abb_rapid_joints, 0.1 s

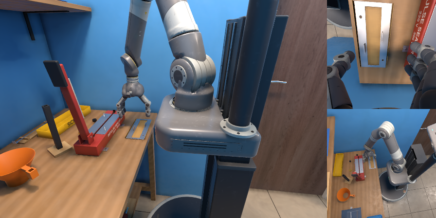R joints 44 22 3 135 -8 26 -47, 345 -248 98, 2 0 -100, 100 -1 2, 120, tips 0 -73 176, 30 70 178, 0 70 178, -30 71 178. Torso joints 811. Base. Camera 85 561 511, 11 -90 -43, -99 -12 -1
MoveAbsJ [44.4,22.3,3.0,134.5,-7.6,25.8,-46.8], vmax, fine, tool0;
g_MoveTo 119.5;
Set_thumb [0.0,-72.8,175.8];
Set_index [30.3,69.8,178.2];
Set_middle [0.0,70.0,178.3];
Set_ring [-30.3,70.9,178.3];
Set_torso [811.2];
Set_base [0.0,0.0,0.0];

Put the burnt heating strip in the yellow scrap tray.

MoveAbsJ [43.9,21.6,3.1,132.2,-8.4,29.6,-47.3], vmax, fine, tool0;
g_MoveTo 119.8;
Set_thumb [0.0,-73.2,175.9];
Set_index [30.3,70.2,178.1];
Set_middle [0.0,70.2,178.1];
Set_ring [-30.3,71.0,178.5];
